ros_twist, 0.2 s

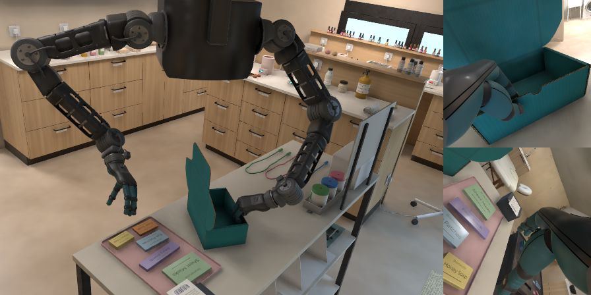R 277 -322 1023, 39 -26 -88, 81 56 20, 96, tips 15 -12 123, 21 106 124, 4 106 125, -13 107 122. L 266 101 931, -38 -15 -91, 9 98 -20, 0, tips 15 -41 124, 17 -54 124, 4 -52 125, -12 -50 121. Base. Camera 1311 -389 1770, -84 31 -45, 30 95 11

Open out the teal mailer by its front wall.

right_twist: {linear: {x: 0.000, y: 0.000, z: 0.000}, angular: {x: 0.00, y: 0.00, z: 0.00}}
right_gripper: {position: 0.096}
right_thumb: {thumb_x: 0.000, thumb_y: 0.000, thumb_z: 0.000}
right_index: {index_x: 0.000, index_y: 0.000, index_z: 0.000}
right_middle: {middle_x: 0.000, middle_y: 0.000, middle_z: 0.000}
right_ring: {ring_x: 0.000, ring_y: 0.000, ring_z: 0.000}
left_twist: {linear: {x: 0.001, y: 0.003, z: 0.000}, angular: {x: 0.00, y: 0.00, z: -0.05}}
left_gripper: {position: 0.000}
left_thumb: {thumb_x: 0.000, thumb_y: 0.000, thumb_z: 0.000}
left_index: {index_x: 0.000, index_y: 0.000, index_z: 0.000}
left_middle: {middle_x: 0.000, middle_y: 0.000, middle_z: 0.000}
left_ring: {ring_x: 0.000, ring_y: 0.000, ring_z: 0.000}
cmd_vel: {linear: {x: 0.000, y: 0.000}, angular: {z: 0.00}}
